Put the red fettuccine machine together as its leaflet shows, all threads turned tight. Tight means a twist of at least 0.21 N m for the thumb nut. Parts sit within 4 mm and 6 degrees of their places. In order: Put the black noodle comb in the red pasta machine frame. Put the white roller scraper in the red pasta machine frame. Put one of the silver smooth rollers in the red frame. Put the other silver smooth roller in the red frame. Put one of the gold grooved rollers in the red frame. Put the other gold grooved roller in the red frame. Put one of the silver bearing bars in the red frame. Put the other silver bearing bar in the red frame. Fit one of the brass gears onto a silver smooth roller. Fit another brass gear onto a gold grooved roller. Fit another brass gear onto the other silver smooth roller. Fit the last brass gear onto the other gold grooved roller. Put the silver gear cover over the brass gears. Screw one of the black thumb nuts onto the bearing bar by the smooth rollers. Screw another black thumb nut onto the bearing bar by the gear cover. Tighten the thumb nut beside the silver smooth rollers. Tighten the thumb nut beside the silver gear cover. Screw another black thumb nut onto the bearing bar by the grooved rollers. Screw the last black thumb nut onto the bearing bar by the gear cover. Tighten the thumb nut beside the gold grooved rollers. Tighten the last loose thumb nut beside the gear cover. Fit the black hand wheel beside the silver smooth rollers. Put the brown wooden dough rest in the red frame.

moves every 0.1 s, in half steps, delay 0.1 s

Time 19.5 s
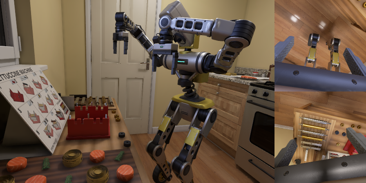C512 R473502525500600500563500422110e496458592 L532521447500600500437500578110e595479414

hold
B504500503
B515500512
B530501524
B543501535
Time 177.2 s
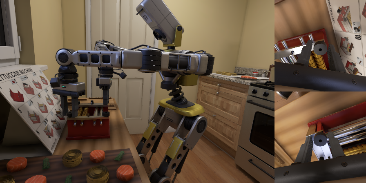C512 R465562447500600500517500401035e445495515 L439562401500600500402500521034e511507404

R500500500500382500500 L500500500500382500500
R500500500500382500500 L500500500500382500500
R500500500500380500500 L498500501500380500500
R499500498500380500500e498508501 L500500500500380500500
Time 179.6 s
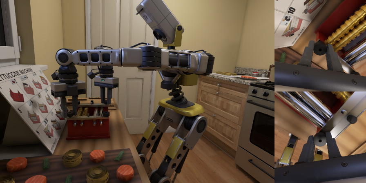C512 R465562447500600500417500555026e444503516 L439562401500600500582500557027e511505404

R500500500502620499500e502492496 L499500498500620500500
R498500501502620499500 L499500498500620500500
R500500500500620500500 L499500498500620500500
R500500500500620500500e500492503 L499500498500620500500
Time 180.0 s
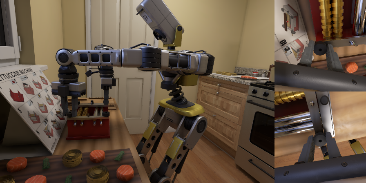C512 R465562447500600500491500600026e444502516 L439562401500600500596500472027e511505404

R500500500500620500500 L499500498500620500500
R500500500500620500500e502490499 L499500498501620502500
R498500501499620498500 L499500498501620502500
R498500501499620498500 L499500498501620502500
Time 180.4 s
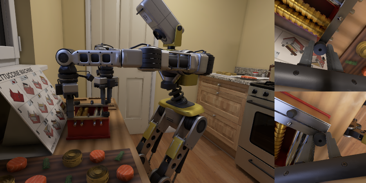C512 R465562447500600500572500570026e444500515 L439562401500600500538500408027e511505404

R498500501500620500500e502490499 L497500500501618502500
R498500501500620500500 L497500500501618502500
R500500500500620500500 L497500500501620502500
R500500500502620499500e501488502 L497498500501620502500
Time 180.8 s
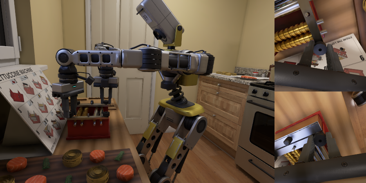C512 R465562447500600500599500488026e444499516 L439562401500600500453500412027e511506404

R500500500499620498500 L498498501501620502500
R500500500500620500500 L498498501500620500500
R500500500500620500500e503486498 L498498501500620500500
R500500500499620498500 L498498501500620500500
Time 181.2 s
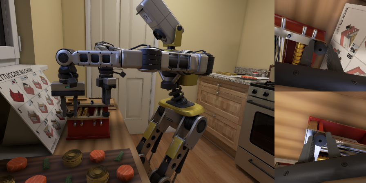C512 R465562447500600500553500415026e445497515 L439562401500600500402500481027e511506404

R500498500499620498500 L498498501502620499500
R500498500500620500500e503488500 L498498501502620499500
R500498500500620500500 L500498500500620500500
R500498500499620498500e503486500 L500498500501620502500
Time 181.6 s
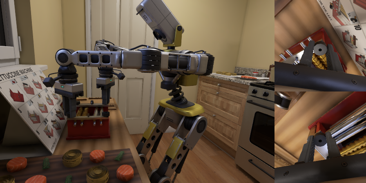C512 R465562447500600500467500406026e445494515 L439562401500600500424500565027e511507404

R500498500500610500500 L500498500500612500500
R500498500500570500500 L500498500500572500500
hold
R500498500500504500500
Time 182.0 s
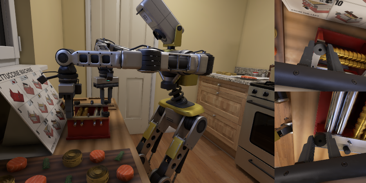C512 R465562447500600500417500444026e446492515 L439562401500600500479500598027e511507404

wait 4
R500496500 L502496499
hold
hold
R500496500500450500510 L500496500500452500510
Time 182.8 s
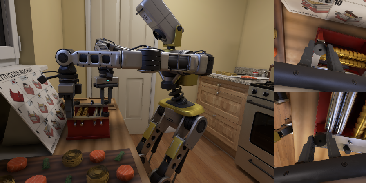C512 R465562447500600500417500445026e446492515 L439562401500600500479500598027e511507404

R500496500500402500509e498506501 L500496500500402500507
R500496500500382500500 L501498502500382500500
R501502502500380500500 L500502500500380500500
R501502502500380500500e497512502 L499502498500380500500
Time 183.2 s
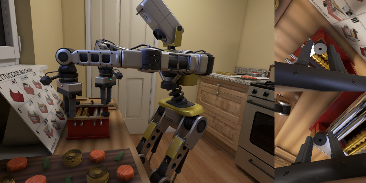C512 R465562447500600500471500404035e446493515 L439562401500600500422500562034e511506404

R500502500500380500500 L498500501500380500500
R500500500500380500500 L501500502500380500500
R500500500500380500500e498508501 L500500500500380500500
R500500500500380500500 L500500500500380500500
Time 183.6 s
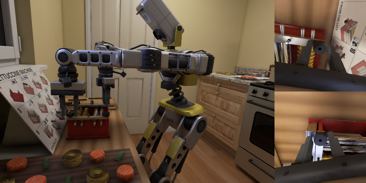C512 R465562447500600500556500417035e445497515 L439562401500600500403500478034e511506404

R500500500500380500500 L500500500500380500500
R500500500500382500500e498508501 L500500500500380500500
R500500500500382500500 L500500500500380500500
R500500500500380500500 L500500500500382500500
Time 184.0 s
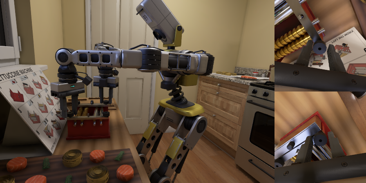C512 R465562447500600500600500492035e444499516 L439562401500600500456500410034e511506404

R500502500500380500500e498504504 L500500500500382500500
R500500500498380501500 L500500500500380500500
R500500500498380501500 L500500500500380500500
R500500500500380500500e500506497 L500500500500380500500
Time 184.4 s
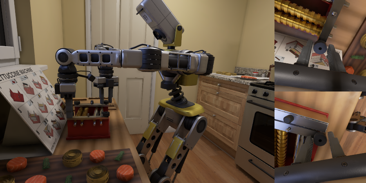C512 R465562447500600499569500573035e444500516 L439562401500600500542500409034e511506404

R500500500500380500500 L500500500499380498500e501490504
R500498500498380501500 L500500500499380498500
R500500500498380501500 L498498501500380500500
R500500500500380500500e500504497 L500500500500380500500
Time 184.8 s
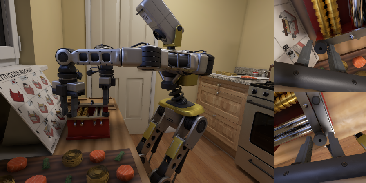C512 R465562447500600499487501599035e444502516 L439562401500600500597500476034e511505405

R500500500501380502500 L502500499500382500500
R500500500500382500500 L500500500500382500500
R500502500500382500500e500502500 L500500500500380500500
R500500500498380501500 L500500500500380500500
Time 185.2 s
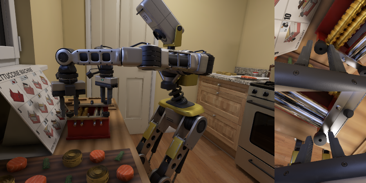C512 R465562447501600500415500552035e444503516 L439562401500600500580500560034e511504404

R500498500498396501466 L502500499500396500466
R500500500500480500500 L500500500500478500500
R500502500502568499500 L499500498500568500500
R500502500502610499500e500492503 L499500498500612500500
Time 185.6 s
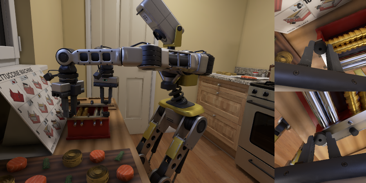C512 R465562447500600500401500515026e444504516 L439562401500600500549500587026e511504404

R500500500500620500500 L499500498500622500500
R500500500500620500500 L499500498500624500500
R500500500499620498500e500494503 L499500498500622500500
R500500500499620498500 L499500498500620500500
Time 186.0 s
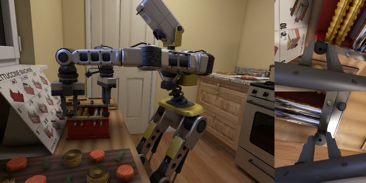C512 R465562447500600500448500586026e444503516 L439562401500600500599500516026e511504404

R498500501500620500500 L499500498500620500500
R498500501500620500500e502492499 L499500498500622500500
R498500501499620498500 L499500498501622502500
R498500501499620498500 L499500498501620502500
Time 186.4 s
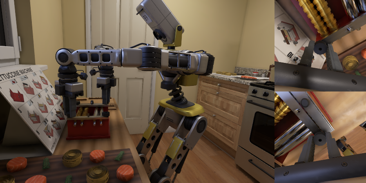C512 R465562447500600500534500594026e444501515 L439562401500600500575500433026e511505404

R498500501500620500500e500492503 L499500498500620500500
R498500501500620500500 L499500498500620500500
R500500503500620500500e501488502 L499500498501622502500
R500500503500620500500 L499500498501622502500
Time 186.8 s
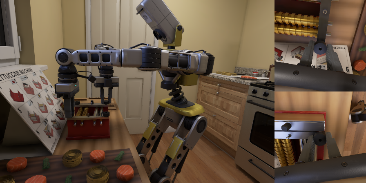C512 R465562447500600500595500532026e444500515 L439562401500600500496500400026e511505404

R500500503500620500500 L499498498501620502500
R500500503500620500500e501488502 L499498498500620500500
R500500503500620500500 L499498498500622500500
R501500502500620500500 L499498498500622500500
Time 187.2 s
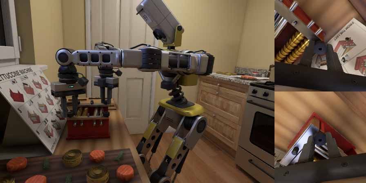C512 R465562447500600500584500446026e445498515 L439562401500600500419500441026e511506404

R501500502500620500500e503484500 L499498498500622500500
R501500502499620498500 L499498498500620500500
R501500502499620498500 L499498498500620500500
R501500502499620498500e503486500 L499498498500622500500
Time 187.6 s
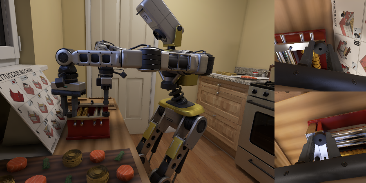C512 R465562447500600500511500401026e445495515 L439562401500600500403500525026e511506404

R501500502499618498500 L499498498501622502500
R501500502499618498500 L499498498501620502500
R500500500500612500500 L499498498500612500500
R500500500500572500500 L499498498500572500500
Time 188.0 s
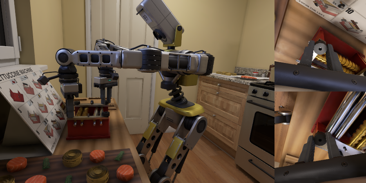C512 R465562447500600500430500428026e446493515 L439562401500600500458500591026e511506404

L499498498500528500500
hold
hold
hold
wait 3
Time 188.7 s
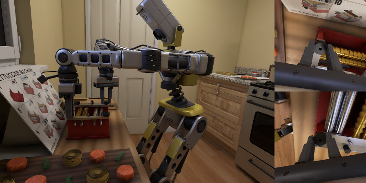C512 R465562447500600500417500444025e446493515 L439562401501600500479500598026e511507404

hold
R500502500500450500510e500500500 L499498498500454500510
R500502500500400500509 L499498498500408500508
R500502500500382500500 L499498498500390500500
R500500500500380500500e497512502 L500500500500388500500
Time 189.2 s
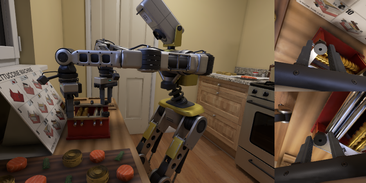C512 R465562447500600500451500413034e446493515 L439562401500600500440500580034e511506404

R500500500500380500500 L500500500500388500500
R500500500500380500500 L500500500500388500500
R498500501500380500500e498506501 L498500501500388500500
R498500501500380500500 L500500503500390500500
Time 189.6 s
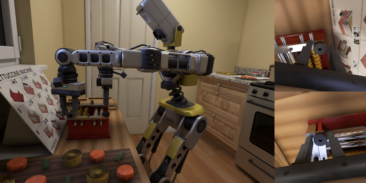C512 R465562447500600500537500407034e445496515 L439562401500600500400500509034e511506404

R500500500500380500500 L501500502500390500500
R500500500500380500500 L502500499500388500500
R500498500500378500500e498508501 L499500498500388500500
R501500502500378500500 L500500500500390500500
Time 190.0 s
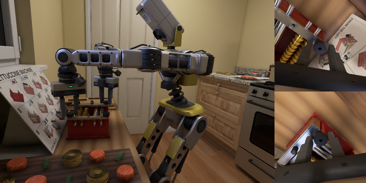C512 R465562447500600500596500471034e444499516 L439562401500600501426500433034e511506404

R500500500500380500500e500504497 L500500500499390498500
R500500500500380500500 L500500500499388498500
R500500500498380501500 L498500501500388500500
R500500500498380501500e500502500 L500500500500388500500
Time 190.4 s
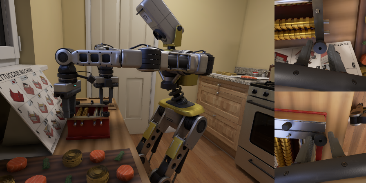C512 R465562447501600500582500557034e444500516 L439562401500600500499500400034e511506405

R500500500500380500500 L502500499500390500500
R500500500500380500500 L500500500500390500500
R500502500500380500500 L500500500500388500500
R500500500498380501500e500500500 L498500501499388498500
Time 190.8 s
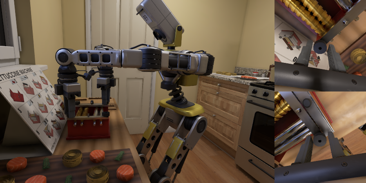C512 R465562447501600500507500600034e444502516 L439562401500600501573500432034e511506404

R500500500498378501500 L500500500499388498500
R500500500500378500500 L500500500500390500500
R500500500500380500500 L502500499500390500500
R500500500500396500466e500500500 L502500499500388500500
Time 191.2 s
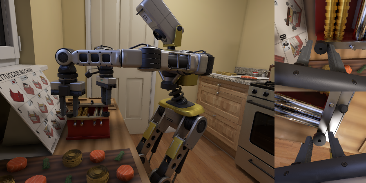C512 R465562447501600500426500567034e444503516 L439562401500600500600500508034e511506404

R500500500500480500500 L500500500500388500500
R498500501501570502500 L500500500500404500466
R498500501501612502500 L498500501500484500500
R498500501500620500500e500492503 L499500498500572500500
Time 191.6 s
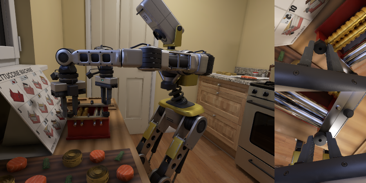C512 R465562447501600500429501570027e444503516 L439562401500600500571500571026e511505404

R498500501500622500500 L499500498500614500500
R498500501500620500500 L499498498500622500500
R498500501502620499500e502490499 L499498498500622500500
R498500501502622499500 L499498498500622500500
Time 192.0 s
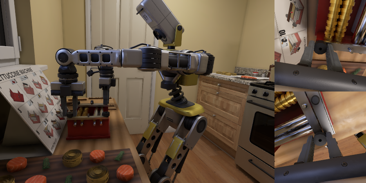C512 R465562447500600499510501599027e444502516 L439562401500600500600500498026e511505404

R497500502502622499500 L499498498500624500500
R497500502502620499500 L499498498501622502500
R497500502502620499500e502488499 L499498498501622502500
R498500504502622499500 L499498498501622502500
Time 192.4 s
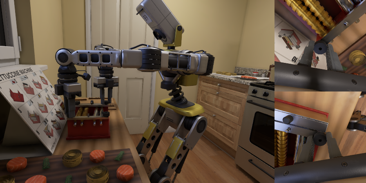C512 R465562447500600499584500554027e444501516 L439562401500600501560500420026e511506404

R498500504503622500500 L499498498500620503500
R498500504502620499500e502492499 L499498498500620503500
R500498503502620499500 L499498498500620500500
R500498503502622499500e503486498 L499498498500620500500
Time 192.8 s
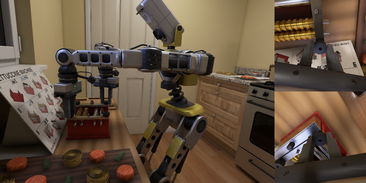C512 R465562447500600499595500468027e444499516 L439562401500600500475500403026e511506404

R500498503502622499500 L499498498501620502500
R500498503502620499500 L499498498501622502500
R500498503500620497500e501490502 L499498498500622500500
R500498503500620497500 L499498498500620500500
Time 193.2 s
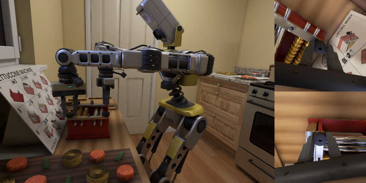C512 R465562447500600500534500406027e445497515 L439562401500600500409500460026e511507404

R500498503500622500500e503484500 L499498498500620500500
R500498503500622500500 L499498498500620500500
R501498502500620500500 L499498498501620502500
R500498500500612500500e505484496 L499498498501620502500
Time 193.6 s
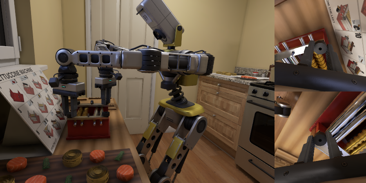C512 R465562447500600500447500415027e445494515 L439562401501600500411500546026e511507404

R500498500500570500500 L499498498500620500500
R498498501500526500500 L499498498498614501500
L497498500500572503500
L499498498501526502500
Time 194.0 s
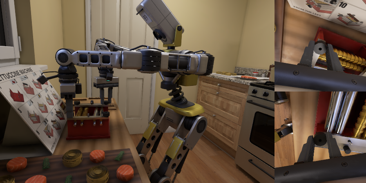C512 R465562447500600500417500445027e446492515 L439562401500600500474500597026e511507404

L499498498500504500500
hold
hold
R498498501500452500510 L500498500500450500510
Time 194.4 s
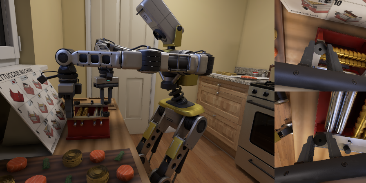C512 R465562447500600500417500445027e446492515 L439562401500600500479500598025e511507404

R498498501500404500507 L500498500500402500509
R500498500500386500500e497510502 L500498500500386500500
R502500499500384500500 L500500500500386500500
R502500499500384500500 L500500500500384500500
